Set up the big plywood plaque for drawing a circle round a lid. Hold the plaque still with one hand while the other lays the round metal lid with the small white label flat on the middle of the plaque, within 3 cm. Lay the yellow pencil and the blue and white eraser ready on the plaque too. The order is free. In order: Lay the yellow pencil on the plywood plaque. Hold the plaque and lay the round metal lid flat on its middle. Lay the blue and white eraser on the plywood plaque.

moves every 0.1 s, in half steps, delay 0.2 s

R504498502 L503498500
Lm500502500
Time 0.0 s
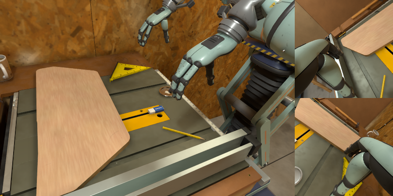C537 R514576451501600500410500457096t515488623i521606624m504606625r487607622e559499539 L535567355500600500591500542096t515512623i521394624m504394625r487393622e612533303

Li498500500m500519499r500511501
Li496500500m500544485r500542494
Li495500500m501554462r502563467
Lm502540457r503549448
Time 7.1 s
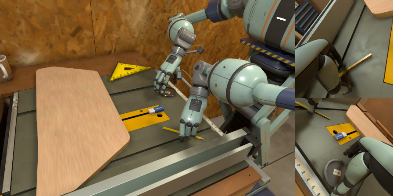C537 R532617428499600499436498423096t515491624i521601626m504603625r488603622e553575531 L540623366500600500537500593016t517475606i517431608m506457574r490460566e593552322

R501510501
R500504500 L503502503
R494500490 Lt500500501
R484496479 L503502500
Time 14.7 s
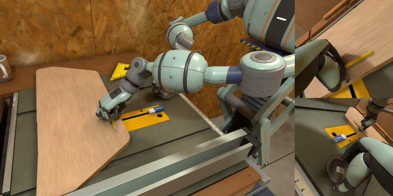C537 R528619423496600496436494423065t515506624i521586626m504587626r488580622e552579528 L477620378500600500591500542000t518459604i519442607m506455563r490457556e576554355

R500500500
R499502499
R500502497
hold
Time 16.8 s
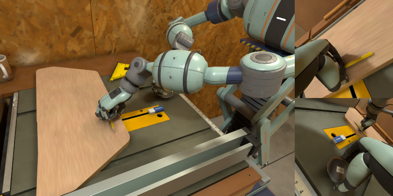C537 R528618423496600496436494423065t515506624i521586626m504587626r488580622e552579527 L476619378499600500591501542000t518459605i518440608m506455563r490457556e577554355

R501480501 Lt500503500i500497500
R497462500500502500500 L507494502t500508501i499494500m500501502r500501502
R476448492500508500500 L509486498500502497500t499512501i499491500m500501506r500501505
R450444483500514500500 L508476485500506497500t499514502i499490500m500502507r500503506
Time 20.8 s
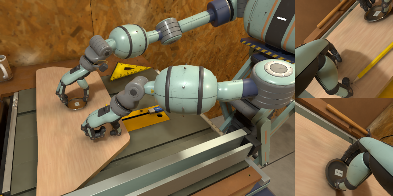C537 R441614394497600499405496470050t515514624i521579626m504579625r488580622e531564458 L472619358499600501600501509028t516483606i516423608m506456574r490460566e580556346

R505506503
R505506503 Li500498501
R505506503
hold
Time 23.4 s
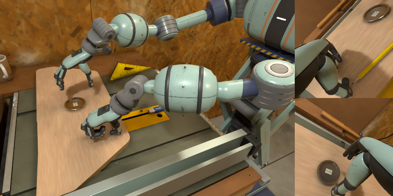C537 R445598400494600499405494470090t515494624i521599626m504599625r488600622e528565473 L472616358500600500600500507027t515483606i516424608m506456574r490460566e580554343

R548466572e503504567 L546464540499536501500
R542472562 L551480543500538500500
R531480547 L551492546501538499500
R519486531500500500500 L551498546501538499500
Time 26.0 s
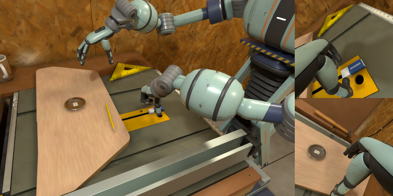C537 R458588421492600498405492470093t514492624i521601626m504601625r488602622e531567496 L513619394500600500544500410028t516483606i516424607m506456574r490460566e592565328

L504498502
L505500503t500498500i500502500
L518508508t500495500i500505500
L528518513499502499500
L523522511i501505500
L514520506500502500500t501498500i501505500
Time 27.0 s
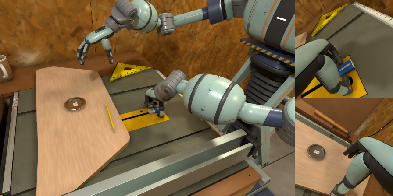C537 R457588421492600498405492470093t514492624i521601626m504601625r488602622e531567496 L517624396500600500542500409017t517477606i518433607m506456574r490460566e594568328

Lt501496500i501505500
Lt501496500i501505500
Lt500500499i500501500
Lt500498498i500502498
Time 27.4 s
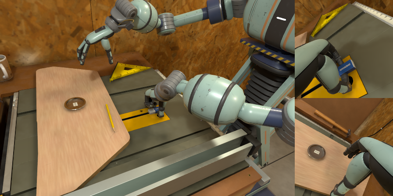C537 R458588421492600498405492470093t514492624i521601626m504601625r488602622e531567496 L517624396500600500542500409010t517473607i518438608m506456574r490460566e594568328

Lt500495498i501505497m500500497r500500497
Lt500493498i501507497
L504498502i501507497m500500497r500500497
Lt500493497i501509496m500500497r500500497
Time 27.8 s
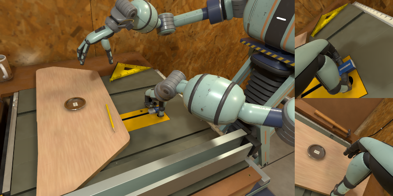C537 R457588421492600498405492470093t514492624i521601626m504601625r488602622e531567496 L517624396500600500542500409009t518471606i518438608m506456572r490460564e594568328

L504496502m500500497e489496512
L503482500i502509496m500500497r500500497
L500462497499496501500
L491440487499488501500m500500497r500499497
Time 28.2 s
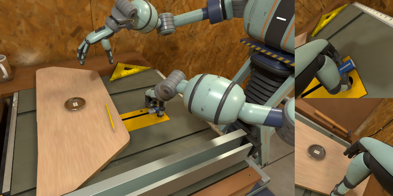C537 R457587421492600498405492470093t514492624i521601626m504601625r488602622e531567496 L517623396501600500542500409008t518471607i518438608m506456568r490460561e594566328

L479430470500478500500
L461442447500472500500m500500497r500499498
L449466428500470500500
L443484417500468500500e487484509
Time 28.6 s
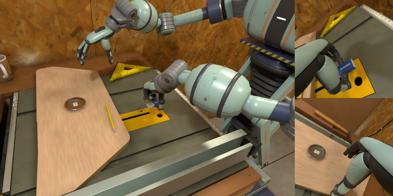C537 R458588421492600498405492470093t514492624i521601626m504601625r488602622e531567496 L513611391500600500553500415008t518470607i518438609m506456565r490459557e593560324

L443496417500468500500m500499499r500498499
L441496419499468501500
L444498419499468501500
L447502419499470501500
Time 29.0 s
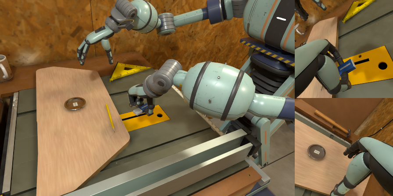C537 R457588421492600498405492470093t514492624i521601626m504601625r488602622e531567496 L499608374501600500571499430008t518470607i518438609m506456563r490458556e592557325

L447506422499470501500
L454522434499472501500
L468538448500474500500
L489542472499482501500
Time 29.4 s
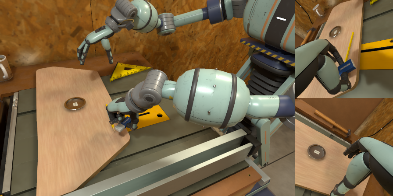C537 R458587421492600498405492470093t514492624i521601626m504601625r488602622e531567496 L486610356501600500585499448009t518470607i518438609m506455563r490457556e587556331

L505534493499492501500
L511518503
hold
hold
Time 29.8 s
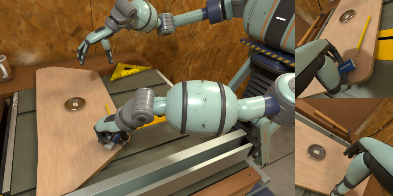C537 R457588421492600498405492470093t514492624i521601626m504601625r488602622e531567496 L481619350501600500591499458009t518470607i518438609m506455563r490457556e585559335

hold
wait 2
Lt500497499i500505498
Lt500501500i500501500
L510496502i500499500
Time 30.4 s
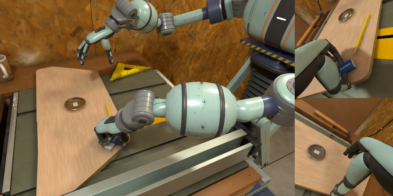C537 R458588421492600498405492470093t514492624i521601626m504601625r488602622e531567496 L481619350501600500590499457009t518470607i518438609m506455563r490457556e586559335

hold
Lt500501500i500498500
Lt500502500i500498500
Lt499506501i499494500m500500501
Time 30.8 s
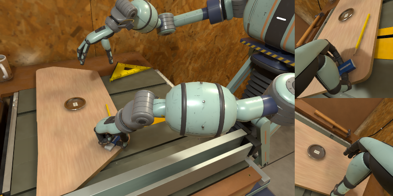C537 R458587421492600498405492470093t514492624i521601626m504601625r488602622e531567496 L481619350501600500590499457011t518472607i518436608m506455563r490457556e585559336

Lt499509501i499489500m500501505r500502505
Lt499506499i498489500m500500506r500503506
Li498492500m500500506r500503507
Lm500500506r500501505
Lt500499500i499498500m500501505r500500504
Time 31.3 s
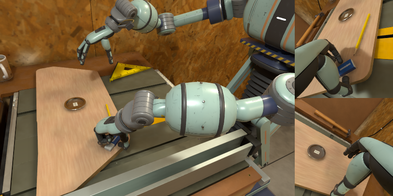C537 R458587421492600498405492470093t514492624i521601626m504601625r488602622e531567496 L481619350501600500590499457024t517480607i517426607m506456568r490460561e585559336

hold
Li499500500
Lt500499500i500501500
Li500502500
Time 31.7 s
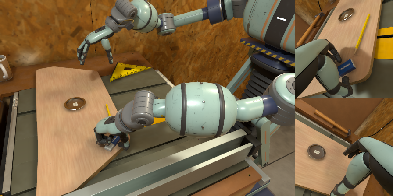C537 R457588421492600498405492470093t514492624i521601626m504601625r488602622e531567496 L481619350501600500590499457022t517479607i516426607m506457574r490460566e585559336

hold
Li500502501
Li500502501
Li500502501
L511488503i500502500
L511474503
L514452504
L521432503499498501500e498468489
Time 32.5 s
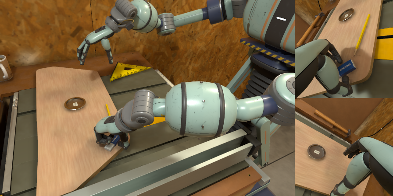C537 R457588421492600498405492470093t514492624i521601626m504601625r488602622e531567496 L481617350501600500590499457021t517478606i517428608m506457574r490460566e585558335

L534422505
L548418509500500503500
L560426511
L565438510
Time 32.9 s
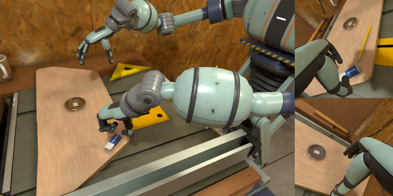C537 R457588421492600498405492470093t514492624i521601626m504601625r488602622e531567496 L487602351500600499591500458021t517478606i517428608m506457574r490460566e591551323

L560448511
L550462509e515484481
L534476505
L517488504
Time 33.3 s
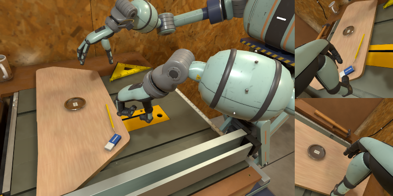C537 R458588421492600498405492470093t514492624i521601626m504601625r488602622e531567496 L499592353499600499591500458021t517478606i517428608m506457574r490460566e600546313

hold
hold
hold
hold
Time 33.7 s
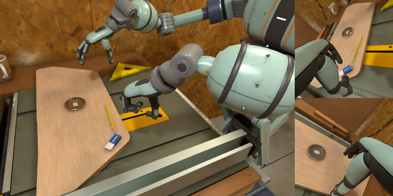C537 R457588421492600498405492470093t514492624i521601626m504601625r488602622e531567496 L501590353500600499591500458021t517478606i517428608m506457574r490460566e601545312

hold
hold
hold
hold
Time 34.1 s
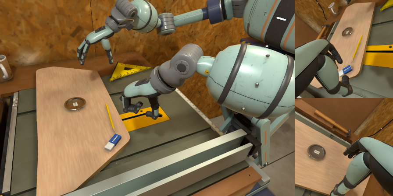C537 R458587421492600498405492470093t514492624i521601626m504601625r488602622e531567496 L501590353500600500591500458021t517478606i517428608m506457574r490460566e601545312

hold
hold
hold
hold
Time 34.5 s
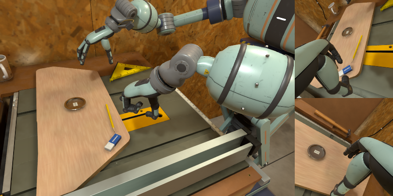C537 R457588421492600498405492470093t514492624i521601626m504601625r488602622e531567496 L501590353500600500591500458021t517478606i517428608m506457574r490460566e601545312

done
